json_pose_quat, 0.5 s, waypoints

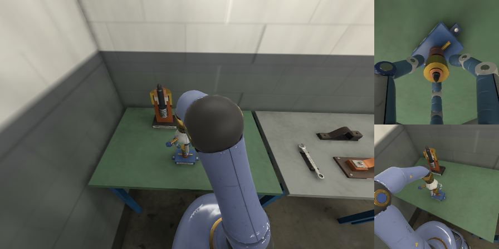R 432 183 104, 0 0 -100, 97 24 0, 47, tips 0 -31 147, 27 16 147, -27 16 147. Base. Camera 20 154 724, 68 3 -73, 4 -100 0
{"arm": {"position": [0.432, 0.183, 0.104], "rotation": [0.001, -0.615, -0.789, 0.002], "gripper": 0.047, "thumb": [0.000, -0.031, 0.147], "index": [0.027, 0.016, 0.147], "middle": [-0.027, 0.016, 0.147]}, "base": [0.000, 0.000, 0.000]}

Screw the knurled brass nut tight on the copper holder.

{"arm": {"rotation": [0.003, -0.136, -0.991, 0.005], "index": [0.028, 0.017, 0.146]}}
